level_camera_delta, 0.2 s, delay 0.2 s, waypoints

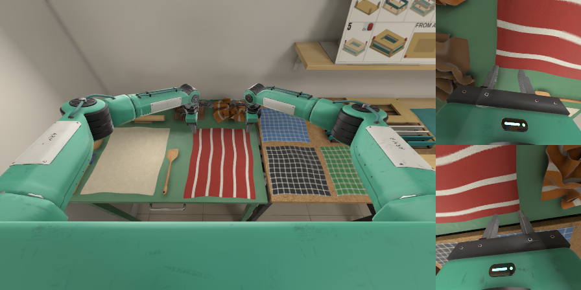R 158 667 578, 0 100 0, 1 0 100, 44. L -123 670 578, 0 100 -1, 0 -1 -100, 44. Base. Head 0 55. Camera 1506, 0 82 57, 100 0 0

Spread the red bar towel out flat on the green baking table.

R499510500500500500500 L500509502 B501500500 E500499
